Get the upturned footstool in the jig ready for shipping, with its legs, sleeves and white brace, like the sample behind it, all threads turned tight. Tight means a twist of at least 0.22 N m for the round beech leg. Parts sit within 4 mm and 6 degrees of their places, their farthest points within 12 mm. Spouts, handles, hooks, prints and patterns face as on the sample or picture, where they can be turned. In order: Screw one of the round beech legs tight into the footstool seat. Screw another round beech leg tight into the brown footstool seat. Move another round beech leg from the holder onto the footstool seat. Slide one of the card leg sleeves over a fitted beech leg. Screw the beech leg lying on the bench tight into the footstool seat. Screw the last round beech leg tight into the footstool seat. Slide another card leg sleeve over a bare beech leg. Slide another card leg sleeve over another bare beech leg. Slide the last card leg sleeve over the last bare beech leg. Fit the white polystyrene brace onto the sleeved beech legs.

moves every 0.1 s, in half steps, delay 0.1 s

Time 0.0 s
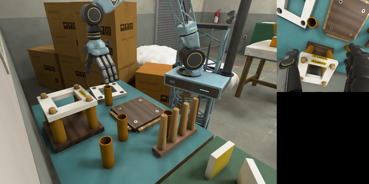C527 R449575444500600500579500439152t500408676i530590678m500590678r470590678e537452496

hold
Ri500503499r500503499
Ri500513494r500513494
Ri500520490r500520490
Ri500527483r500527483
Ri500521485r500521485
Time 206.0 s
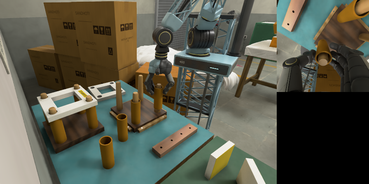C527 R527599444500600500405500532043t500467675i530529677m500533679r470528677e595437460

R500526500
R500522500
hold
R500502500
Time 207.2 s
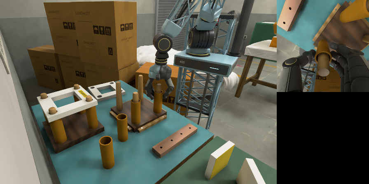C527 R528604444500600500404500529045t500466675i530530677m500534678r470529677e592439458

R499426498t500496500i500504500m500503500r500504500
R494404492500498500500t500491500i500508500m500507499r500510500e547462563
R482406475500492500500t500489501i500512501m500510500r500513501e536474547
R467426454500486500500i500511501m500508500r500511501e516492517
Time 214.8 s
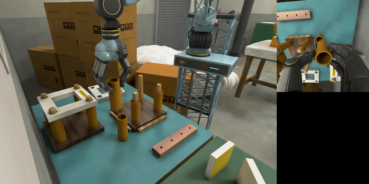C527 R475565400500600498414499448043t500467676i530527677m500534679r470528677e569452447

R494462621e515454558
R495462620503502501500
R494462621
R494464621502502499500
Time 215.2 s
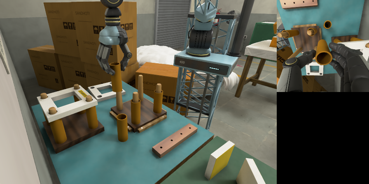C527 R474556429499600498414498449043t500467676i530527677m500534679r470528677e573438465

R493476615
R495490602502502499500
R497510567
R499526532
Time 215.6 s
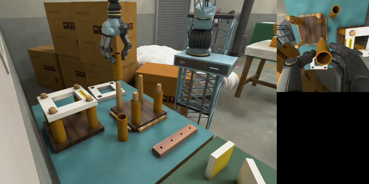C527 R473553449500600498413499450043t500467676i530527677m500534679r470528677e573433475

R497522508
R498508501
hold
hold
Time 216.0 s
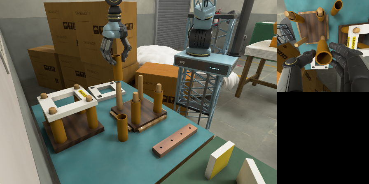C527 R473557451500600499413499450043t500467676i530527677m500534679r470528677e572433475

R496512497502500499500
R494526497
R494536497e489516474
R499544498
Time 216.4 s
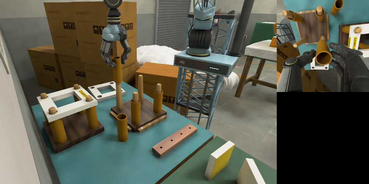C527 R471562451500600500413500450043t500467676i530527677m500534679r470528677e570435472

R504560503
R503576505
R502586504
R504590503
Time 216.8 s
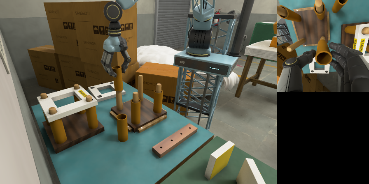C527 R472575451501600500413500450043t500467676i530527677m500534679r470528677e566439468

R504590503
R501586502
R499570503e472530472
R501550502e481524476
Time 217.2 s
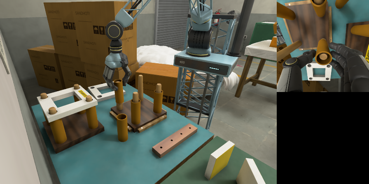C527 R472596452500600500413500450043t500467676i530527677m500534679r470528677e556447460

R502536499e484516486
R500530500e485512492
R501528502e487512493
R503524501e488512495
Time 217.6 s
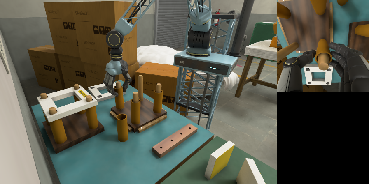C527 R472602452500600500413500450043t500467676i530527677m500534679r470528677e553450458

R502514499e494506497
R500506500e496502497
Re499500498
hold
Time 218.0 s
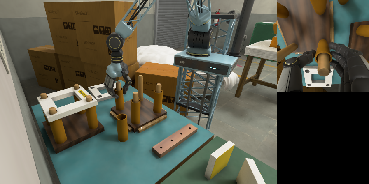C527 R472605451500600500413500450043t500467676i530527677m500533679r470528677e552452457

Rt500503500m500494499
R499502503502500499500t500501500m500498500
R499502503502498499500t500499500m500501500
R499500503i500501500r500501500
R499494503500496500500t500501500
R500476500t500500499
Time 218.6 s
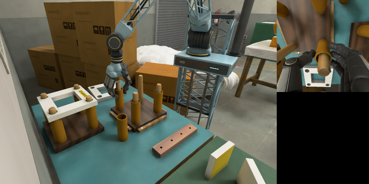C527 R472605452500600500414500449046t500466676i530527677m500535679r470528677e552452457

R502452499t500498500i500503500m500502500r500503500
R500418496t500494500i500507500m500506500r500507500
R498398488t500490500i500512500m500509499r500511500
R495406460t500489500i500514500m500509499r500513500
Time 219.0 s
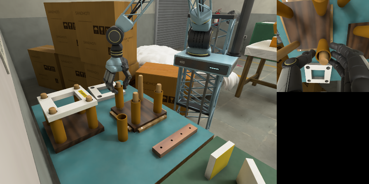C527 R472595451500600500415500448050t500464676i530530677m500537679r470531678e557447460

R491432428502502499500t500492500
R490468399m500502500e519520458
R493494384502502499500e509536443
R504506378500502500500e508538442
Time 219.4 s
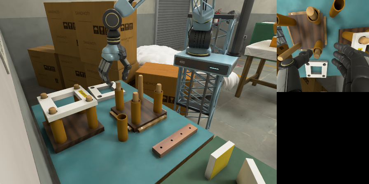C527 R471579438500600500414500449068t500454676i530543677m500545678r470543678e563445459

R517510378e515536447
R531512382498502501500
R541520388498504501500
R538544410
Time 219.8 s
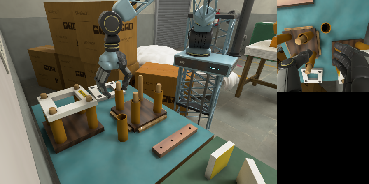C527 R474581412500600501413501450068t500453676i530544677m500545678r470544678e566453447

R529566435
R514568466500502500500
R503556489
R500530500
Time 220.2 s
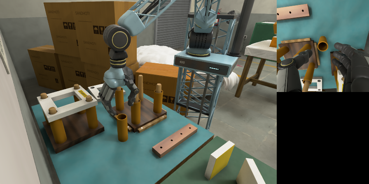C527 R481593397500600501412501452068t500453676i530544677m500545678r470544678e568461438

R499508503
R501500502
hold
R500504500
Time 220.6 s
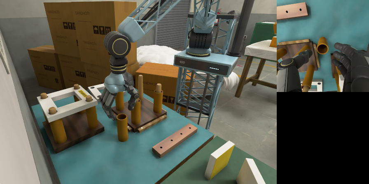C527 R481597397500600501412500452068t500453676i530544677m500545678r470544678e566462437

R502518499497500499500e499506494
R502536499
R502552499
R501558502498500501500t500502500i500499500m500498500r500499500
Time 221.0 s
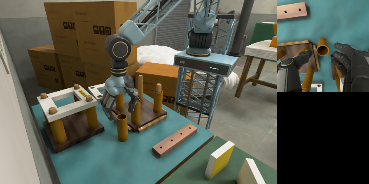C527 R481601396500600500412500452068t500453676i530544677m500545678r470544678e566464436

R501548502t500505500i500495500m500495500r500495500
R501532502t500509500i500492500m500492500r500492500
R500514500t500511500i500489500m500490500r500489500
Rt500512500i500489500m500489500r500489500
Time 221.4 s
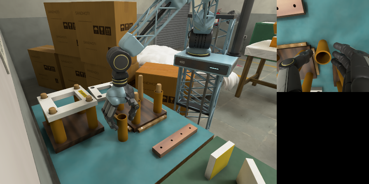C527 R481611397500600499412500452060t500457676i530540678m500541678r470540678e562468433

Rt500512500i500489500m500488500r500489500
Rt500502499i500500501m500499499r500499500
Rt500503499i500502500m500498499r500501500
Ri500502500
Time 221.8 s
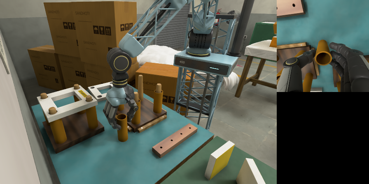C527 R481612397500600499412499452044t500466676i530530678m500534678r470530678e562469433

R500496500t500506499i500498499m500494499r500498500
R500478500
R500454500
R501420502m500493499e525464521
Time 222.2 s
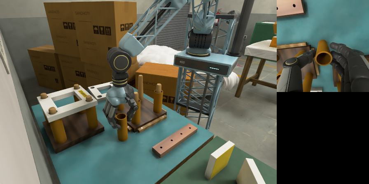C527 R481610397500600499412499452043t500468676i530530677m500534678r470529678e563468434

R501396502i500499500e531456529
R500380500e532450535
R499376503e529450539
R499376512e529450541
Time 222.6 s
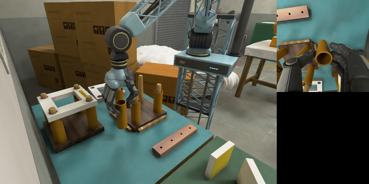C527 R481586397499600499412499452043t500468676i530529677m500534678r470528678e571455442

R502382521502502499500
R504396543
R506414567
R507444591
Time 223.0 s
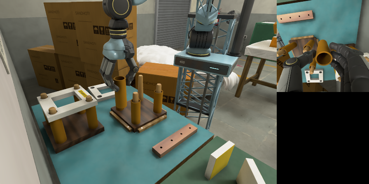C527 R482562404499600499412499453043t500468676i530529677m500534678r470528678e576444454

R510470610
R515490619502502499500e518458565
R520498623e519460567
R529502620e519460571
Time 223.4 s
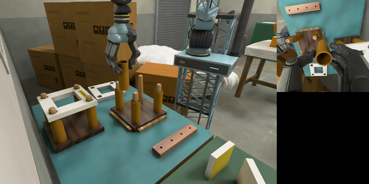C527 R484556427500600499411499454043t500468676i530529677m500534678r470528678e580433470

R536502619e521462579
R542502618502502499500e525464586
R549502614e526464592
R552502611e527466599
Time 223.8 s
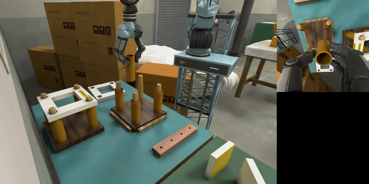C527 R491556450500600499411499454043t500468676i530529677m500534678r470528678e584427484

R551502604
R542502584
R529502559
R514502527502502499500
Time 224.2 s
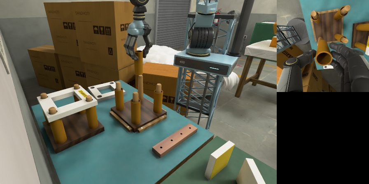C527 R501557472500600498411499454043t500468676i530529677m500534678r470528678e589421506

hold
hold
hold
R500510500502500499500
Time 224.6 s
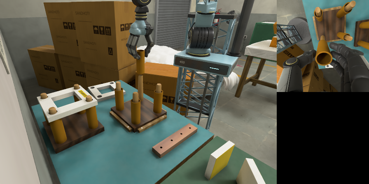C527 R503557475500600499411499455043t500468676i530529677m500534678r470528678e590420511

R499522498
R500534496502498499500
R501544497
R501562502
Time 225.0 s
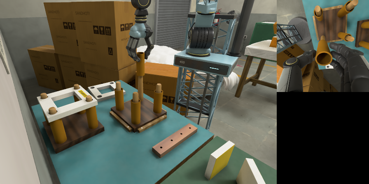C527 R503561475501600500411501455043t500468676i530529677m500534678r470528678e589421505

R502578504
R502586504
R502590504
R501590502e450534431
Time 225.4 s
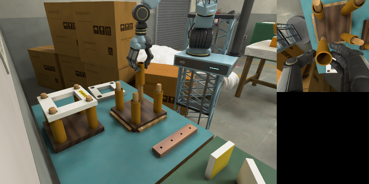C527 R503580476501600501411501454043t500468676i530529677m500534678r470528678e579427486

R501586502e448534439
R501570502
R501550502
R502536499
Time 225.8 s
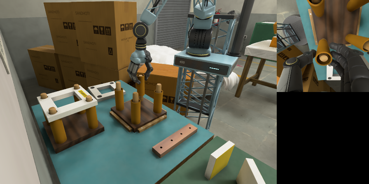C527 R503596476501600501411501454043t500468676i530529677m500534678r470528678e570433477

R502530499
R500528500
R499524503
R502514499
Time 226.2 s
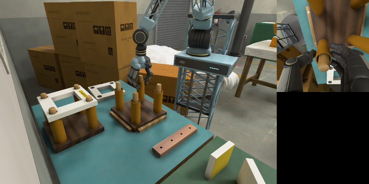C527 R503604476501600500411501454043t500468676i530529677m500534678r470528678e563437473

R502504499
hold
hold
R498502501500500500500t500503499m500494499
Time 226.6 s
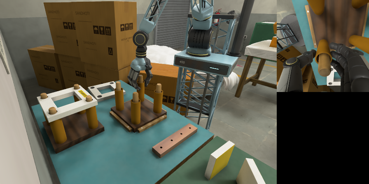C527 R504605476500600500411500454043t500468676i530529677m500534678r470528678e563437473

R497502499t500501500m500498500
R499500498500498500500t500499500m500501500
R499496498500496500500
R500478500i500501500r500501500
R500456500t500499500i500502500m500501500r500502500
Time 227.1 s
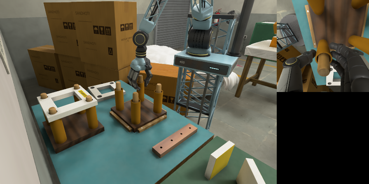C527 R503604476500600500412500453046t500466676i530529677m500535678r470528678e564436474

R499426503t500497500i500504500m500503500r500504500
R493408504t500493500i500507500m500506500r500508500
R473416512t500490500i500510501m500508500r500511500e544474540
R449438520500498500500t500489500i500512501m500510500r500513500e513492516
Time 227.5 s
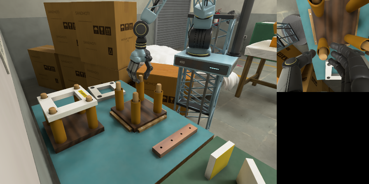C527 R502588476500600499412499453054t500462676i530534677m500539678r470534678e576429483

R422474528t500491500i500510501r500510500e472512481
R406502536t500494500i500507500m500504500e437530461
R397520541m500500499
R395526542501498502500m500499500
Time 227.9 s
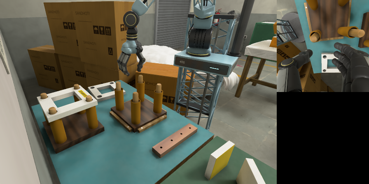C527 R488583481500600499412500452070t500453676i530545678m500547678r470545678e569432480

R395528542
R395528542501498502500
R395528542e409552491
R397528541498498501500e412554497
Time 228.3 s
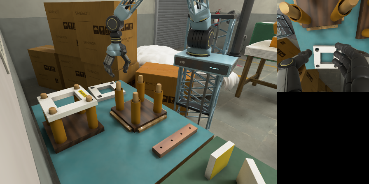C527 R462589491500600500413501451071t500452676i530546678m500546678r470546678e544445475

R397528541
R396528539499498503500
R399534540
R402542538
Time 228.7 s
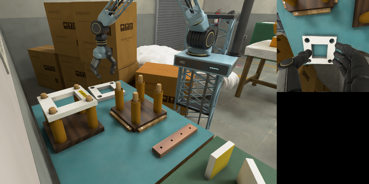C527 R442595499501600500414501450071t500452676i530546678m500546678r470546678e530454476

R417560532499498503500e424568511
R438574524
R465570511
R488554504
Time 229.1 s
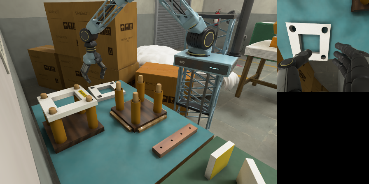C527 R424609506501600500414501449071t500452676i530546678m500546678r470546678e510472479

R500530500
R504510498501498502500
hold
hold
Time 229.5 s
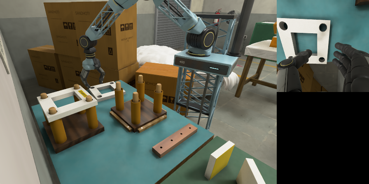C527 R423615506500600500414500448071t500452676i530546678m500546678r470546678e509473479

R500524500
R501550497
R501570497
R500572500t500502500i500498500m500498500r500498500e473544496
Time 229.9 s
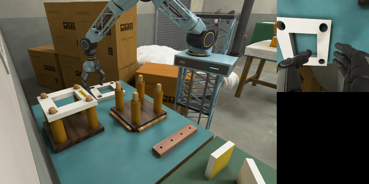C527 R423620506500600500415500448071t500452676i530546678m500546678r470546678e507476479

R501560502t500505500i500495500m500495500r500495500
R500540500t500509500i500491500m500491500r500492500
R500518500t500511500i500489500m500489500r500490500
Rt500512500i500489500m500489500r500489500
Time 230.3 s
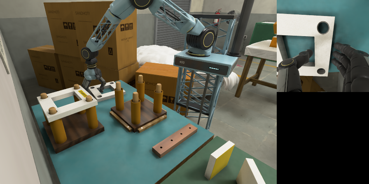C527 R423633506500600500415500448063t500456676i530542678m500542678r470542678e502484479

Rt500503500i500499500m500498500r500499500
Rt500503499i500499499m500498499r500499500
Rt500506498i500497499m500497499r500498499
Rt500508498m500495499r500496499
R502496499
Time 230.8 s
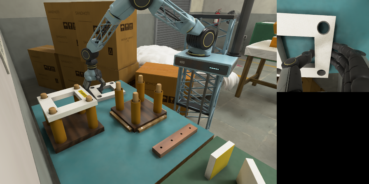C527 R423634506500600500415500448048t500464676i530535678m500535678r470535678e502484479

R502486499i500496500r500496500
R501470502
R501446502
R500424500i500496499m500495499
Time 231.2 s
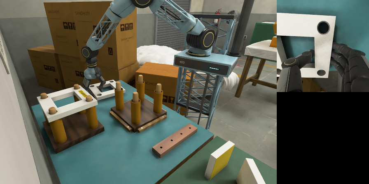C527 R423627506499600500415499448047t500464675i530534678m500534678r470534678e504480479

R502406499e536450495
R502398499500498500500e540448495
R500394500
R500394500501498497500
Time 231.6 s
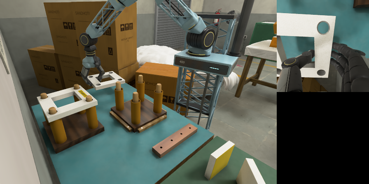C527 R423609506499600499415499447047t500464675i530534678m500534678r470534678e511471479

R504396495501496497500
R511400487
R525408471500498500500e556454491
R536418456500498500500
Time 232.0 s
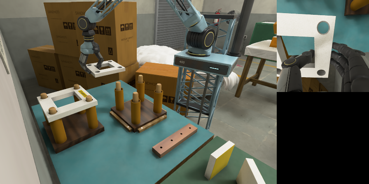C527 R425586504499600500416499446047t500464675i530534678m500534678r470534678e520459480

R549440438502496499500
R560462430501496497500
R565484423
R566498420499498498500e558476472
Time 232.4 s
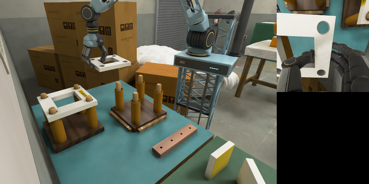C527 R436575491499600500417499444047t500464675i530534678m500534678r470534678e535450477

R568504419e556480468
R568504419502496499500
R569504421
R566506420499496498500
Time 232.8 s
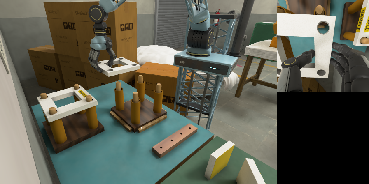C527 R453576471499600500419499442047t500464675i530534678m500534678r470534678e551444470

R566506420
R566504420500498500500e552490479
R568504419500498500500e553492476
R568504419499496498500
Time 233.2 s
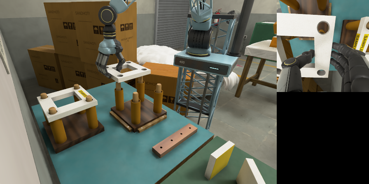C527 R466577456499600500420499441047t500464675i530534678m500534678r470534678e559441467

R567506422
R563504426499498498500
R553502438
R538502455500498500500
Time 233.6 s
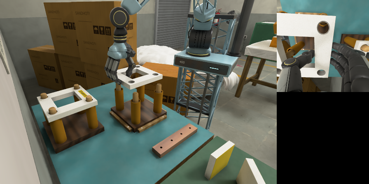C527 R481578438500600500421499439047t500464675i530534678m500534678r470534678e571439463

R518502479
R505502493
hold
R498500501
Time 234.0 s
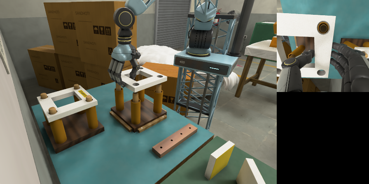C527 R484578435499600500421499438047t500464675i530534678m500534678r470534678e572439463

hold
hold
R501500502
hold
hold
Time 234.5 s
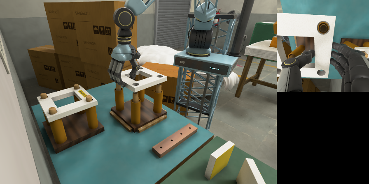C527 R484578435500600500421499438047t500464675i530534678m500534678r470534678e572439463

hold
R499508503502500499500
R499518503e498512483
R501526502e495512482
R503526501
